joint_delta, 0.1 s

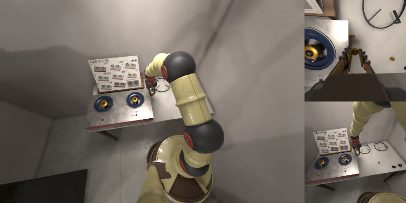R joints -22 22 35 84 -6 40 13, 583 207 138, 2 -7 -100, 25 -96 7, 23. Torso joints 243. Base. Camera 44 196 956, 48 1 -88, 3 -100 0

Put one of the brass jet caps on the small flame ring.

R442507490485514520546477 B500500500
